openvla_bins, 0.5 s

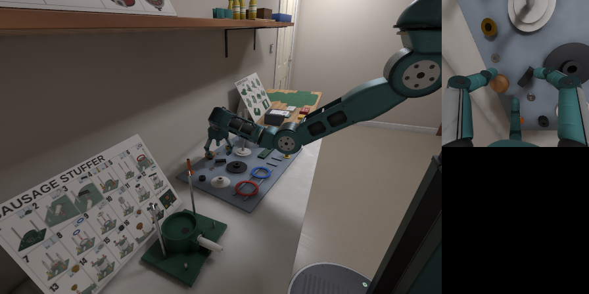R -10 14 1009, 2 74 67, 9 67 -74, 74, tips 0 -45 153, 39 23 153, -39 23 153. Base. Camera 1414, -5 -88 -47

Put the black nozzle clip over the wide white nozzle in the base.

132 138 135 128 132 129 128 128 128 128 128 128 128 128 128 128 128 128 128
